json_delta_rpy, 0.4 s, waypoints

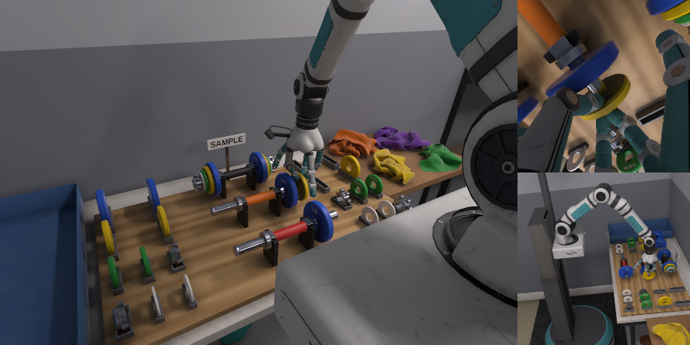R 594 -135 124, 0 3 -100, 1 -100 -3, 7, tips 0 -14 146, 89 -29 145, 5 9 145, -6 8 146, -100 -33 140. Base. Camera -9 324 561, 76 -41 -50, -46 -89 1

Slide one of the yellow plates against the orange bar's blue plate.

{"arm": {"position": {"x": -0.5, "y": -0.6, "z": 0.5}, "rotation": {"roll": 0.0, "pitch": 0.1, "yaw": 0.0}, "grip": 0.08, "thumb": {"thumb_x": 0.0, "thumb_y": -3.3, "thumb_z": -0.3}, "index": {"index_x": 0.8, "index_y": 0.1, "index_z": -0.4}, "middle": {"middle_x": 2.1, "middle_y": 2.8, "middle_z": 0.0}, "ring": {"ring_x": -1.8, "ring_y": 2.6, "ring_z": -0.3}, "little": {"little_x": 0.1, "little_y": 0.1, "little_z": 0.5}}, "base": {"forward": 0.0, "left": -0.2, "turn_left": 0.0}}
